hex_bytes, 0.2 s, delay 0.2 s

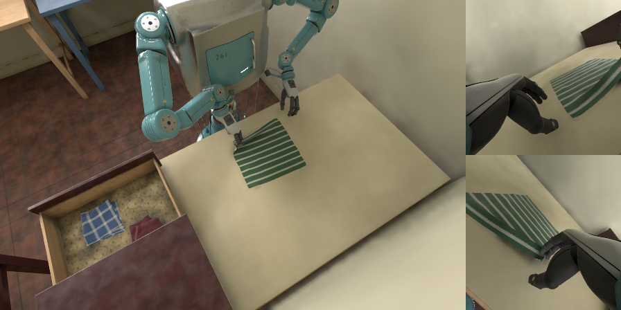R -30 958 591, 0 100 0, 57 0 -82, 48, tips 15 15 124, 21 78 125, 4 78 125. L 215 957 729, -12 88 -46, -43 37 82, 48, tips 15 -15 124, 21 -78 125, 4 -79 125. Base. Camera 1005, -3 89 46, 100 3 0

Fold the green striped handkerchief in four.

7628F870D7F58006EF7FB80080080080080080080080080079D6BA7476D576E9257E6800800800800800800800800800800800800
